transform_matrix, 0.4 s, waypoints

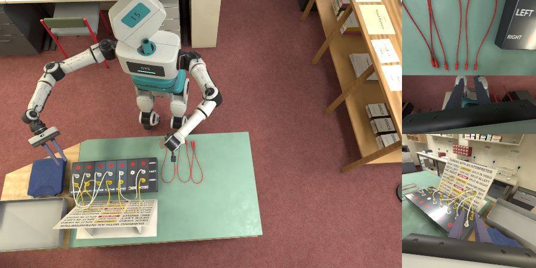R 699 -322 198, 64 59 -49, 68 -73 -1, 26. L 464 187 102, -39 -18 -90, 40 -92 0, 29. Base. Camera 962 401 1507, -37 -3 -93, -15 99 2
right matrix: 0.364 0.679 0.637 0.699 0.331 -0.734 0.593 -0.322 0.871 -0.006 -0.492 0.198; gripper: 0.026
left matrix: 0.828 0.400 -0.393 0.464 0.359 -0.916 -0.176 0.187 -0.430 0.005 -0.903 0.102; gripper: 0.029
base: 0.000 0.000 0.000

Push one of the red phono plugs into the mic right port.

right matrix: 0.366 0.680 0.636 0.699 0.331 -0.733 0.594 -0.322 0.870 -0.007 -0.493 0.198
left matrix: 0.780 0.441 -0.444 0.458 0.383 -0.898 -0.217 0.192 -0.494 -0.001 -0.869 0.087
